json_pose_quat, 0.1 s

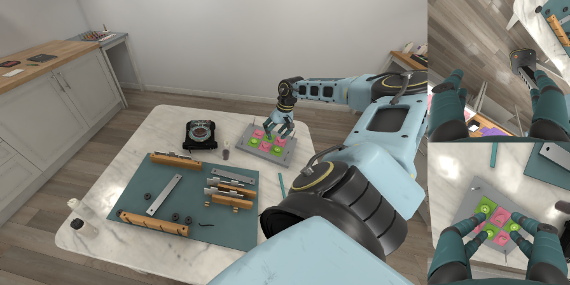R 329 -629 145, 0 0 -100, 61 79 0, 39, tips 19 -28 131, 19 28 131, -19 27 131, -19 -28 131. L 358 370 475, 0 0 -100, -19 -98 0, 112, tips 19 66 131, 19 -66 131, -19 -66 131, -19 66 131. Base. Head -43 46. Camera 111 -56 654, 51 -48 -71, -68 -73 0
{"right": {"position": [0.329, -0.629, 0.145], "rotation": [0.002, 0.320, 0.947, -0.002], "gripper": 0.039, "thumb": [0.019, -0.028, 0.131], "index": [0.019, 0.028, 0.131], "middle": [-0.019, 0.027, 0.131], "ring": [-0.019, -0.028, 0.131]}, "left": {"position": [0.358, 0.370, 0.475], "rotation": [0.001, -0.995, 0.095, 0.000], "gripper": 0.112, "thumb": [0.019, 0.066, 0.131], "index": [0.019, -0.066, 0.131], "middle": [-0.019, -0.066, 0.131], "ring": [-0.019, 0.066, 0.131]}, "base": [0.000, 0.000, 0.000], "head": [-0.750, 0.795]}

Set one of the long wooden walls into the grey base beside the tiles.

{"right": {"position": [0.345, -0.599, 0.155], "rotation": [-0.001, 0.104, 0.995, -0.001], "middle": [-0.019, 0.028, 0.131]}, "left": {"rotation": [0.001, -0.995, 0.095, -0.001]}}
